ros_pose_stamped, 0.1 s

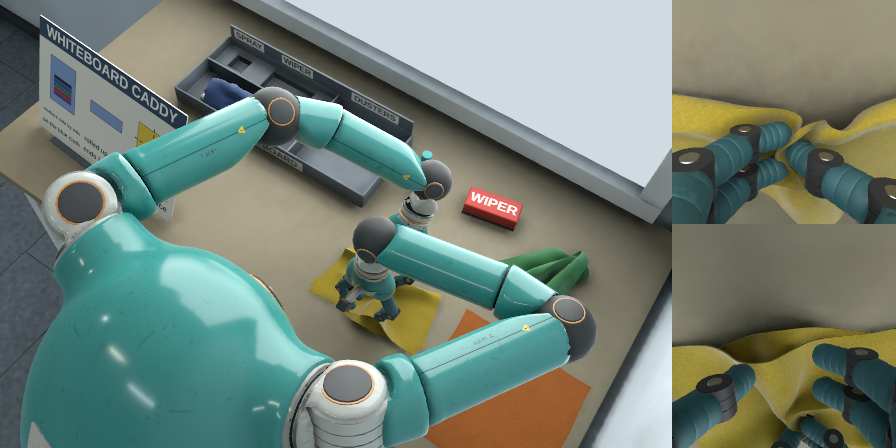R 336 -102 63, 0 -1 -100, 0 100 -1, 35, tips 0 -26 145, 12 25 147, -12 25 147. L 418 -88 23, -47 0 -88, 0 -100 0, 0, tips 0 10 144, 12 -4 146, -12 -4 145. Base. Camera -176 -375 1264, 44 30 -85, 60 -80 3
right_pose: {position: {x: 0.3361, y: -0.1021, z: 0.0625}, orientation: {x: -0.001, y: -1.000, z: 0.003, w: 0.002}}
right_gripper: {position: 0.0346}
right_thumb: {thumb_x: 0.0000, thumb_y: -0.0264, thumb_z: 0.1454}
right_index: {index_x: 0.0115, index_y: 0.0254, index_z: 0.1467}
right_middle: {middle_x: -0.0115, middle_y: 0.0251, middle_z: 0.1468}
left_pose: {position: {x: 0.4175, y: -0.0884, z: 0.0232}, orientation: {x: -0.970, y: 0.001, z: 0.244, w: 0.001}}
left_gripper: {position: 0.0000}
left_thumb: {thumb_x: 0.0000, thumb_y: 0.0097, thumb_z: 0.1441}
left_index: {index_x: 0.0115, index_y: -0.0039, index_z: 0.1460}
left_middle: {middle_x: -0.0115, middle_y: -0.0043, middle_z: 0.1451}
base: {forward: 0.0000, left: 0.0000, turn_left: 0.000}

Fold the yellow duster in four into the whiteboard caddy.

right_pose: {position: {x: 0.3364, y: -0.0979, z: 0.0558}, orientation: {x: -0.001, y: -1.000, z: 0.003, w: 0.002}}
right_gripper: {position: 0.0344}
right_thumb: {thumb_x: 0.0000, thumb_y: -0.0262, thumb_z: 0.1453}
right_index: {index_x: 0.0115, index_y: 0.0255, index_z: 0.1467}
right_middle: {middle_x: -0.0115, middle_y: 0.0252, middle_z: 0.1467}
left_pose: {position: {x: 0.4168, y: -0.0888, z: 0.0238}, orientation: {x: -0.965, y: 0.001, z: 0.261, w: 0.000}}
left_thumb: {thumb_x: 0.0000, thumb_y: -0.0128, thumb_z: 0.1314}
left_index: {index_x: 0.0115, index_y: 0.0154, index_z: 0.1356}
left_middle: {middle_x: -0.0115, middle_y: 0.0124, middle_z: 0.1364}
base: {forward: 0.0000, left: 0.0001, turn_left: 0.000}
